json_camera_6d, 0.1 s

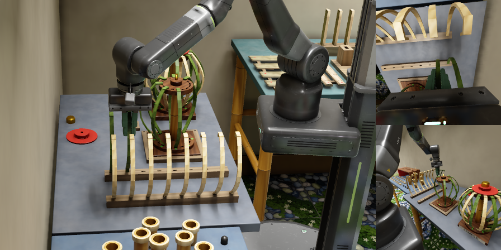R -157 15 1683, -7 86 51, -99 2 -17, 11. Base. Camera 1742, 5 -88 -46
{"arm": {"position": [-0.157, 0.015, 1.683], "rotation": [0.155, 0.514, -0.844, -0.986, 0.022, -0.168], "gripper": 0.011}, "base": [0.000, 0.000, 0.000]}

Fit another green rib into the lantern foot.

{"arm": {"position": [-0.155, -0.004, 1.675], "rotation": [0.164, 0.511, -0.844, -0.985, 0.034, -0.171], "gripper": 0.000}, "base": [0.000, 0.000, 0.000]}
